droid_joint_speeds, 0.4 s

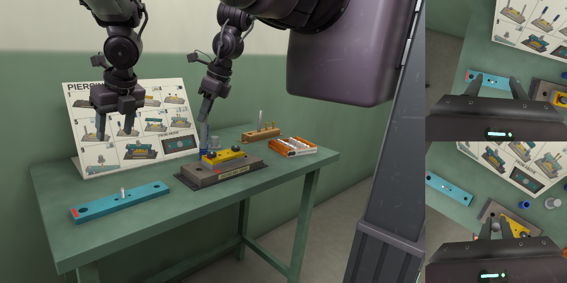R joints 105 2 -105 108 -68 -8 -14, 393 98 193, 27 15 -95, 50 -87 1, 19. L joints 116 84 -123 125 -67 -16 -49, 437 347 183, 35 2 -94, 7 -100 1, 60. Torso joints 829. Base. Camera -177 614 391, 67 -66 -34, -69 -72 4

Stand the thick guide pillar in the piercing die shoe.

[-0.20, -0.13, -0.25, -0.17, 0.31, -0.15, -0.42, 1.00, 0.01, 0.00, 0.00, 0.01, -0.01, 0.00, 0.00, 0.46, -0.002, 0.000, 0.000, 0.000]
